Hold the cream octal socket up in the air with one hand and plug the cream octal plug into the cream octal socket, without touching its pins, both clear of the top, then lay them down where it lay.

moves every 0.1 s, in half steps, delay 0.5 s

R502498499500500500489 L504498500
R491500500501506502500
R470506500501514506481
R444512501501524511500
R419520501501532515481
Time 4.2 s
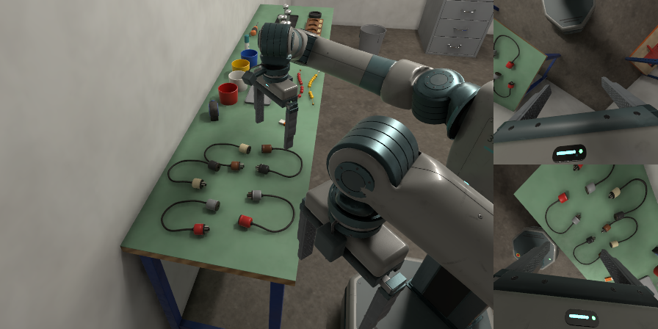C543 R515648443500600500447500585128e541618514 L530625317500600500553500415128e597587272

R401528502502538517500 L502498499
R389534502502540520483
R385540502500540521500
R385546502500540521500
R387554503498540522500
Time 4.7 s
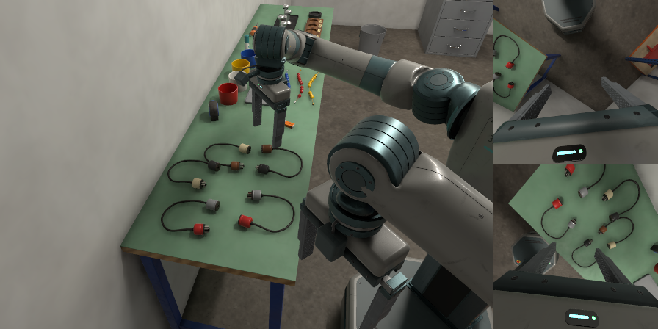C543 R508650443497600501455498589084e541618513 L531625317500600500553500415128e597587272

R392562503496540523500
R399572503496540523500
R406580504495540523500
R418592504495540523500
R429602505495538523500
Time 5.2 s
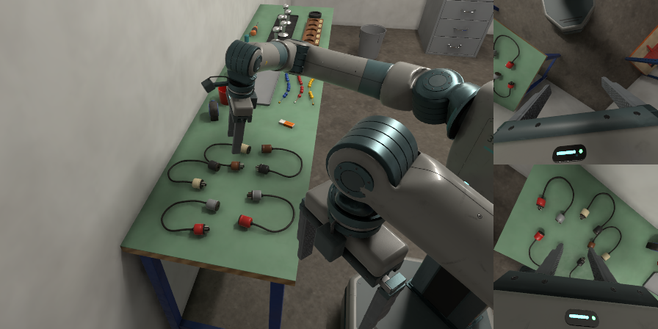C543 R484659444485599504484494599062e536623509 L530625317500600500553500415128e597587272

R449598503494528519500
R469584501
R485556501
R496528500499502503500
hold
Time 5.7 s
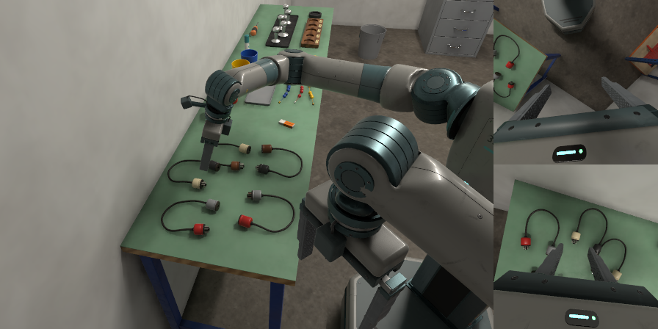C543 R463676445472596508515497599062e534629505 L530625316500600500553500415128e597587272

hold
hold
hold
hold
R504496500
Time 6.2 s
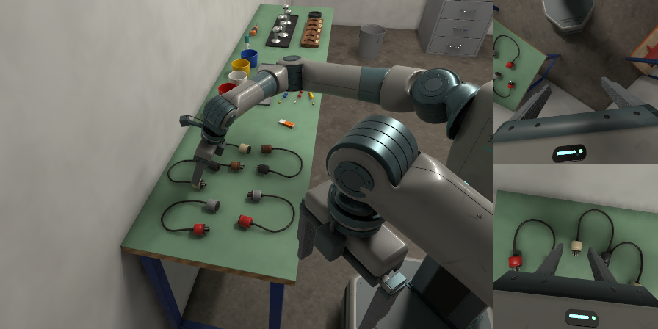C543 R457691445467594509525500597062e534635504 L530625317500600500553500415128e597587272

R504494500
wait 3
R502498499
R498506501
R494518501500500500492
R490530503
R487538505500500500489
R485542506
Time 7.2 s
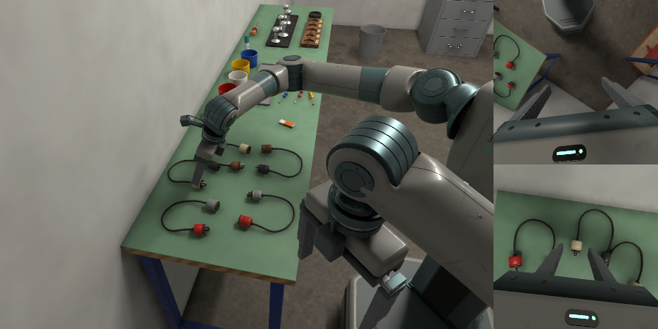C543 R457691445467594509525500597062e534635504 L530625317500600500553500415128e597587272

R484544504
R486538503
R490528503
R495514503
hold
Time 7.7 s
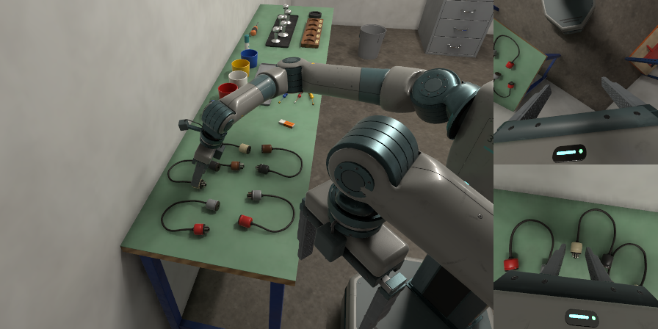C543 R455695446467594509525500597050e534636503 L530625317500600500553500415128e597587272

hold
R504498498500500500460
R504498498500500500460
R504498498500500500460
R502496499498500501490
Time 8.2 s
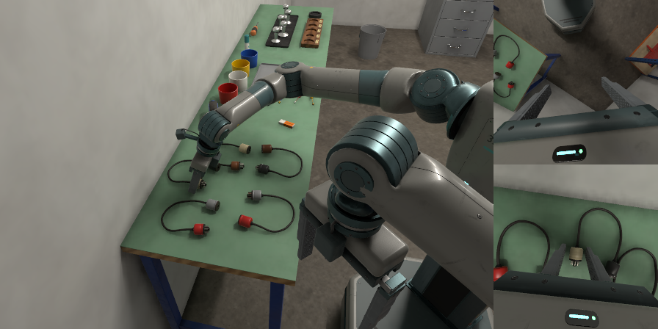C543 R452703447467594509525500597050e534639502 L530625317500600500553500415128e597587272

R503496501498500501490
R503496501500500500490
hold
hold
hold
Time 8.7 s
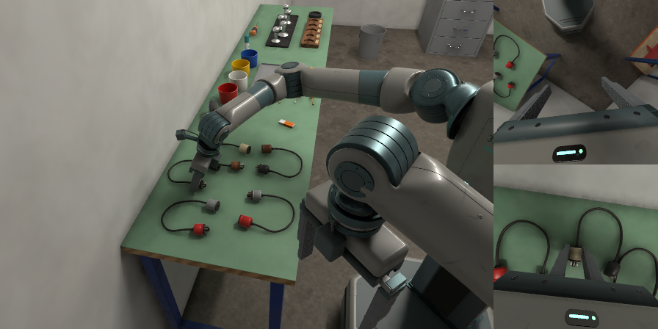C543 R452704447467594509525500597031e534639502 L530625317500600500553500415128e597587272

hold
hold
R502470499 L501500506508498498500e501496502
R504440498 L499502514517496498496e502494499
R504404495 L496502523527494494500e504494498
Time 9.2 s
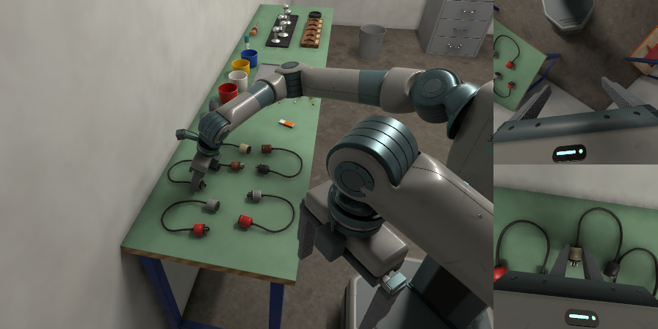C543 R452704447467594509525500597030e534639502 L530625316500600500553500415128e597587272

R510382492 L492502527533492493493e502498499
R514370488500496496500 L490500531536490491500e496508502
R518370483498492492500 L487500530536490491497e489528501
R524378478495484482500 L487500530538490490500e483540502
R528388473493476474500 L487502530537490489500e482544505
R534400470492472468500e464468456 L486502528537490489500
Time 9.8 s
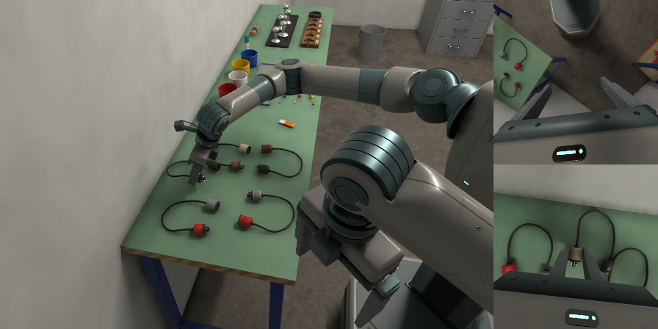C543 R452693446467594508525500597030e533637502 L529625319503599510555507417121e597586271

R536406466490468469500e464460456 L486498528537492489495
R539412463490470469500e470444462 L486498528537492489500
R543416458486468471500e474444464 L486498528537492489497
R547422456485470469500e474442464 L486496528536492487500
R548428455484470470500e479448466 L487496526536492487500e483530514
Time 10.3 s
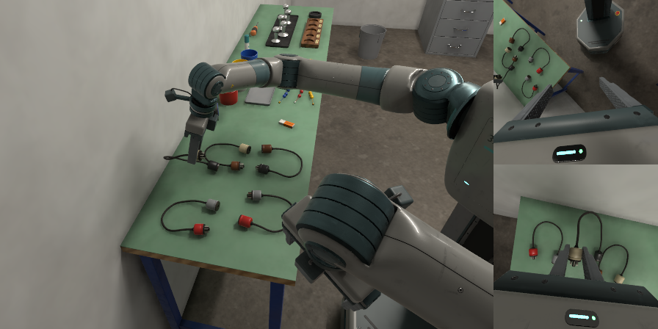C543 R457665441480598501512502599030e528629497 L526626327509591540563526427118e595592271

R549434452482470471500e481450465 L487496526537492484500e476544522
R550438450480470472500e479456466 L484494525536494487495e478550526
R554444445478470473500e484460467 L485496527538494486500e474554528
R556448444478470473500e484464467 L485496527537494484497e478546530
R558452443477470474500e489466472 L486494524537494484500e477542529
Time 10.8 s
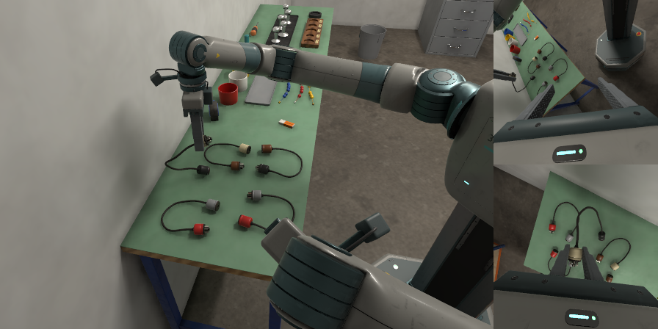C543 R465650434501600490492510599030e523619491 L522626332514578562569537438110e593599272

R560454439475472475500e490474474 L487494526535494485500e478546530
R561460437473472476500e490486474 L488494525535494485500
R561462437473472476500e488498470 L489494526537496484495
R563466436473472476500e488506470 L489492526537496484500
R565468435471474477500 L489494526536498482497
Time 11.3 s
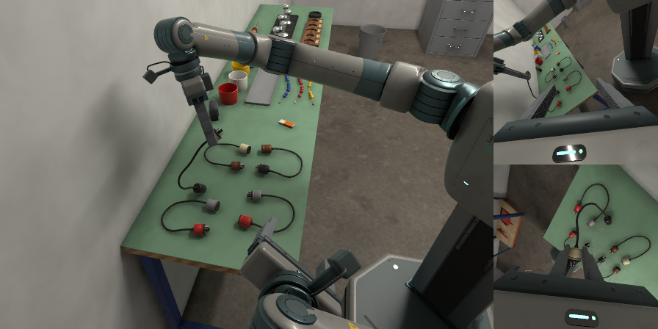C543 R475638422525594478474528592030e520609485 L518625338518556581577544453102e589609276

R566472434469476476500 L489494526536498482500
R565474432467476477500 L492494527536498482497
R567476431467476477500 L493494529536498482500
R566480429465478478500 L495494528536498482500
R566482429465480478500e489532476 L498492529537500484500
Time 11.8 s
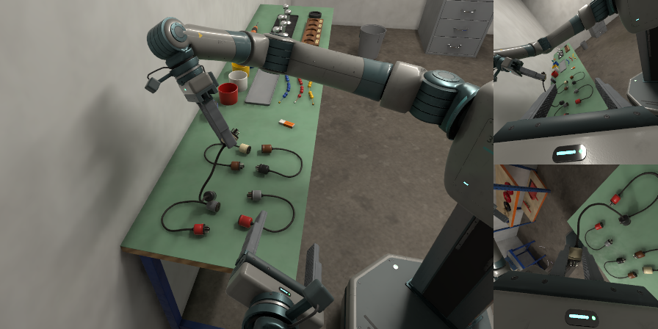C543 R488630409547583469463551578030e518606480 L514624343520530593583545468094e586619281

R566482429463480479500e489536476 L499494532534500483492
R569482430463482479500e490534478 L501498543531500485500
R567486431464484481500 L503504555525500488497
R557488441468488483500 L507506562
R543490454474490487500 L509506557
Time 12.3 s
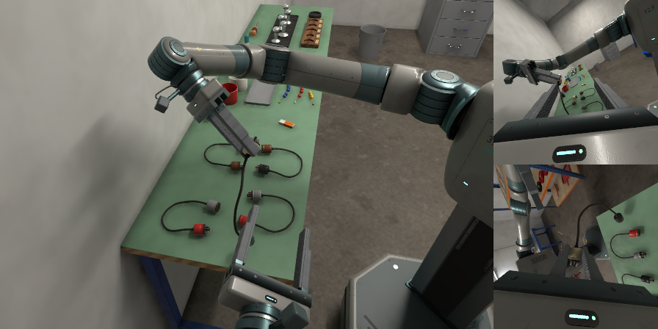C543 R501625394565564461461573556030e516611476 L512623349521501598590540480091e583629288

R527492474 L511504540
R516496487494498497500
R507496496497500499500
hold
hold
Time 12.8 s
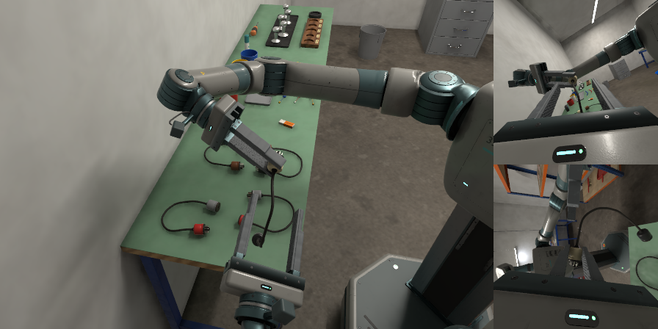C543 R514623380578544456467590530030e514619472 L511624360520481596593535487080e583642294

hold
hold
L506496499
L508496498
hold
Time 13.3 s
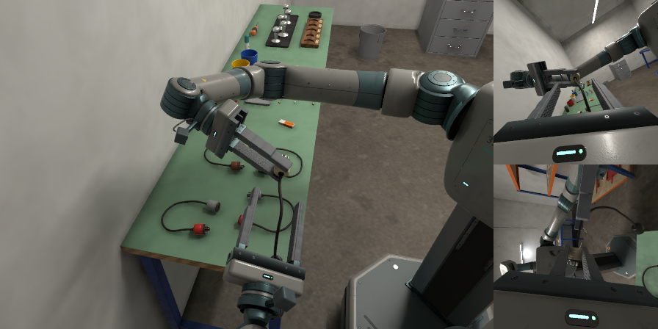C543 R517622377580539455469592525030e514621471 L512624363520481596593535487080e583645294

hold
hold
hold
hold
hold
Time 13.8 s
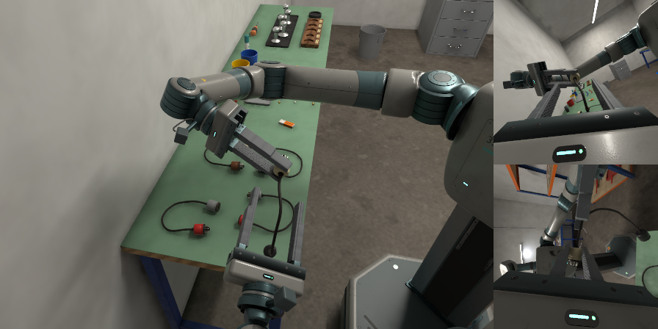C543 R517622377580539455469592525030e514621471 L512624363520481596593535487080e584645294

hold
hold
hold
hold
hold
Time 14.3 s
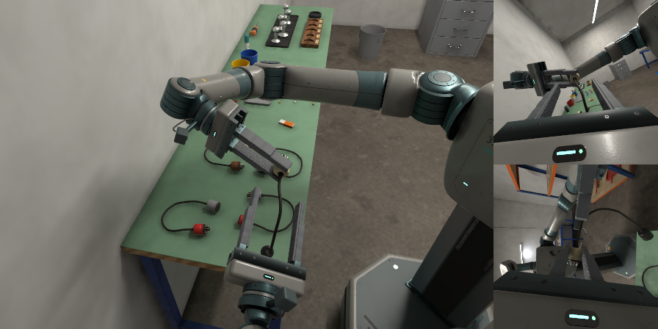C543 R517622377580539455469592525030e514621471 L512624363520481596593535487080e584645294

hold
hold
hold
hold
hold
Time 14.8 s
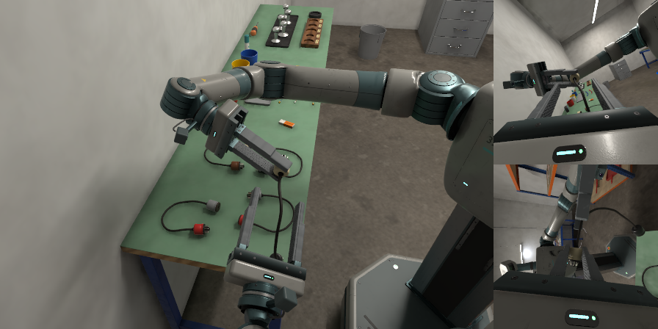C543 R517622377580539455469592525030e514621471 L512624363520481596593535487080e584645294

hold
hold
hold
hold
hold
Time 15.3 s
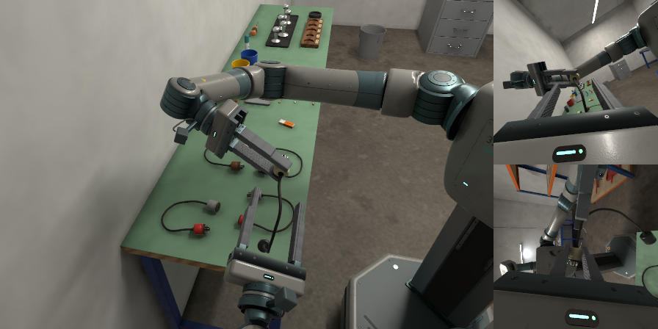C543 R517622377580539455469592525030e514621471 L512624363520481596593535487080e584645294

hold
hold
hold
hold
hold
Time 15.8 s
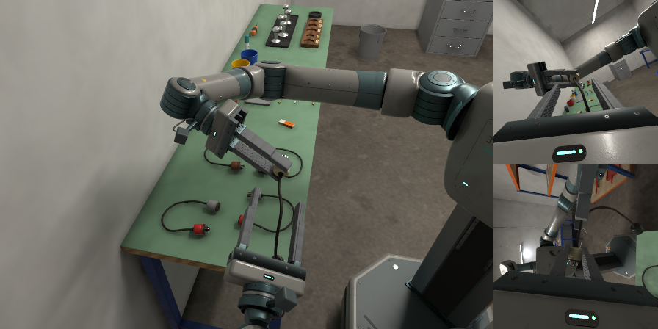C543 R517622377580539455469592525030e514621471 L512624363520481596593535487080e584645294

hold
hold
hold
hold
hold
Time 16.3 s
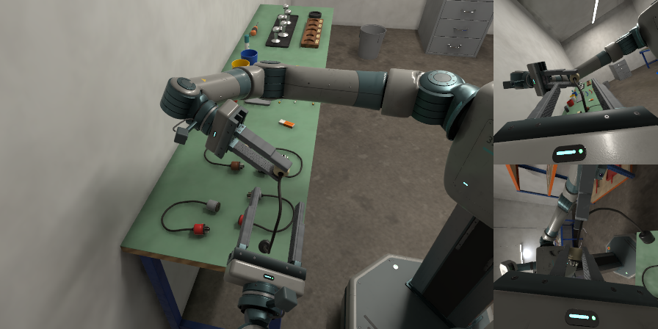C543 R517622377580539455469592525030e514621471 L512624363520481596593535487080e584645294

hold
hold
hold
hold
hold
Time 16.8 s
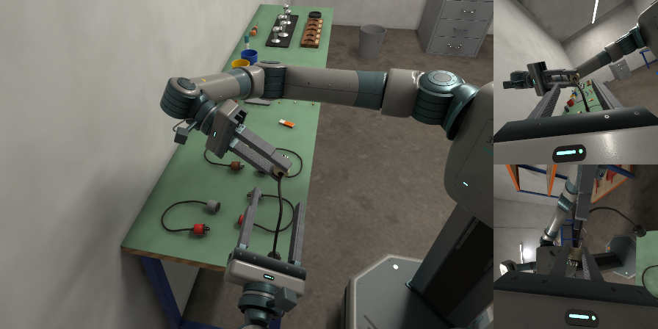C543 R517622377580539455469592525030e514621471 L512624363520481596593535487080e584645294

hold
hold
hold
hold
hold
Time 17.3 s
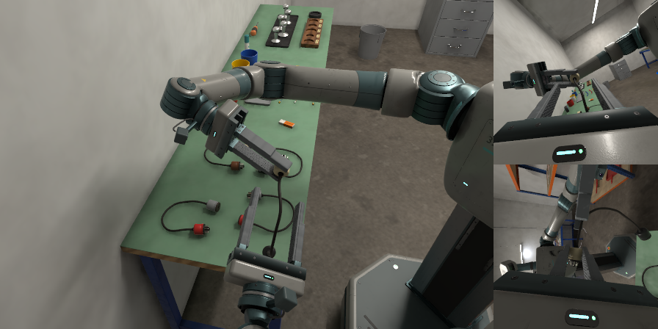C543 R517622377580539455469592525030e514621471 L512624363520481596593535487080e584645294

hold
hold
hold
hold
hold
